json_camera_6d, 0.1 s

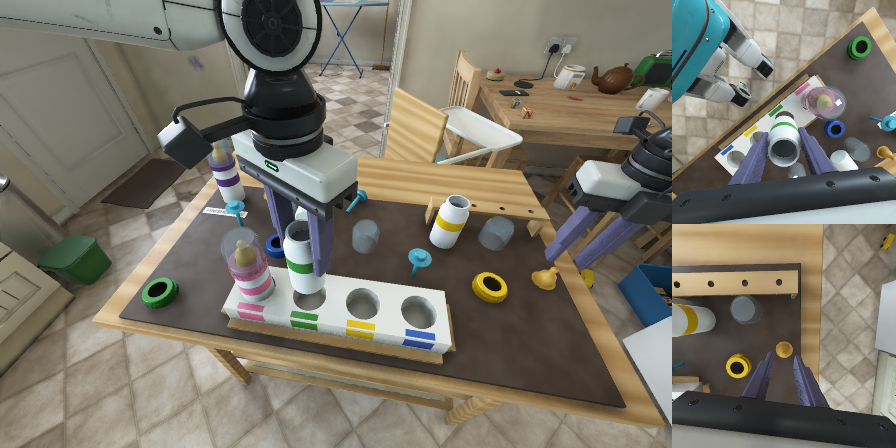R 400 55 451, 0 70 72, 94 23 -23, 36. L -43 40 360, 0 70 71, -76 -46 46, 53. Base. Head 0 46. Camera 1309, 0 -70 -72
{"right": {"position": [0.400, 0.055, 0.451], "rotation": [0.328, -0.677, 0.659, 0.945, 0.235, -0.229], "gripper": 0.036}, "left": {"position": [-0.043, 0.040, 0.360], "rotation": [-0.647, 0.545, -0.533, -0.763, -0.460, 0.455], "gripper": 0.053}, "base": [0.000, 0.000, 0.000], "head": [0.002, 0.798]}

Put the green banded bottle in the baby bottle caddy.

{"right": {"position": [0.400, 0.055, 0.451], "rotation": [0.328, -0.677, 0.659, 0.945, 0.235, -0.229], "gripper": 0.036}, "left": {"position": [-0.044, 0.050, 0.371], "rotation": [-0.633, 0.553, -0.541, -0.774, -0.450, 0.446], "gripper": 0.040}, "base": [0.000, 0.000, 0.000], "head": [0.002, 0.798]}
